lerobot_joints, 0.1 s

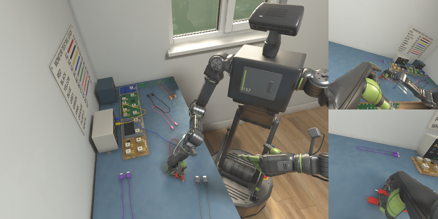R joints 15 15 -23 101 -13 -80 89, 535 -207 -4, 36 24 -90, 55 -84 -1, 1, tips 19 34 106, 18 57 108, 6 43 66, -10 40 59, -21 40 54. L joints 67 53 -60 100 126 -55 18, 448 83 288, -49 -71 -50, -82 57 0, 72, tips 15 12 123, 15 -106 124, 6 -43 75, -10 -40 66, -22 -39 60. Torso joints 426. Base. Camera 976 112 898, -60 -47 -65, -56 83 -9
{"right_j1.pos": 15.0, "right_j2.pos": 15.0, "right_j3.pos": -22.9, "right_j4.pos": 101.2, "right_j5.pos": -13.5, "right_j6.pos": -80.5, "right_j7.pos": 89.0, "right_grip.pos": 1, "right_thumb_x.pos": 18.6, "right_thumb_y.pos": 34.4, "right_thumb_z.pos": 106.3, "right_index_x.pos": 18.4, "right_index_y.pos": 57.1, "right_index_z.pos": 107.8, "right_middle_x.pos": 6.5, "right_middle_y.pos": 43.2, "right_middle_z.pos": 66.1, "right_ring_x.pos": -9.6, "right_ring_y.pos": 40.3, "right_ring_z.pos": 59.1, "right_little_x.pos": -21.3, "right_little_y.pos": 40.0, "right_little_z.pos": 53.7, "left_j1.pos": 66.8, "left_j2.pos": 53.0, "left_j3.pos": -60.0, "left_j4.pos": 99.6, "left_j5.pos": 126.4, "left_j6.pos": -54.7, "left_j7.pos": 17.9, "left_grip.pos": 75, "left_thumb_x.pos": 15.1, "left_thumb_y.pos": 12.3, "left_thumb_z.pos": 123.0, "left_index_x.pos": 15.3, "left_index_y.pos": -105.5, "left_index_z.pos": 123.8, "left_middle_x.pos": 6.1, "left_middle_y.pos": -43.5, "left_middle_z.pos": 74.7, "left_ring_x.pos": -9.9, "left_ring_y.pos": -40.3, "left_ring_z.pos": 66.3, "left_little_x.pos": -21.7, "left_little_y.pos": -39.2, "left_little_z.pos": 60.1, "t1.pos": 425.7, "forward.pos": 0.0, "left.pos": 0.0, "turn_left.pos": 0.0}

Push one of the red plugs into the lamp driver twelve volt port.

{"right_j1.pos": 15.8, "right_j2.pos": 15.2, "right_j3.pos": -22.8, "right_j4.pos": 102.6, "right_j5.pos": -12.9, "right_j6.pos": -82.4, "right_j7.pos": 87.6, "right_grip.pos": 0, "right_thumb_x.pos": 19.4, "right_thumb_y.pos": 48.8, "right_thumb_z.pos": 98.4, "right_index_x.pos": 21.4, "right_index_y.pos": 44.0, "right_index_z.pos": 99.7, "right_middle_x.pos": 6.5, "right_middle_y.pos": 44.3, "right_middle_z.pos": 63.1, "right_ring_x.pos": -9.6, "right_ring_y.pos": 41.1, "right_ring_z.pos": 57.4, "right_little_x.pos": -21.3, "right_little_y.pos": 41.0, "right_little_z.pos": 51.7, "left_j1.pos": 66.8, "left_j2.pos": 53.0, "left_j3.pos": -60.0, "left_j4.pos": 99.6, "left_j5.pos": 126.4, "left_j6.pos": -54.7, "left_j7.pos": 17.9, "left_grip.pos": 75, "left_thumb_x.pos": 15.1, "left_thumb_y.pos": 12.0, "left_thumb_z.pos": 123.1, "left_index_x.pos": 15.4, "left_index_y.pos": -105.7, "left_index_z.pos": 124.1, "left_middle_x.pos": 6.0, "left_middle_y.pos": -43.4, "left_middle_z.pos": 75.0, "left_ring_x.pos": -9.8, "left_ring_y.pos": -40.5, "left_ring_z.pos": 66.5, "left_little_x.pos": -21.4, "left_little_y.pos": -39.6, "left_little_z.pos": 60.4, "t1.pos": 425.7, "forward.pos": 0.0, "left.pos": 0.0, "turn_left.pos": 0.0}
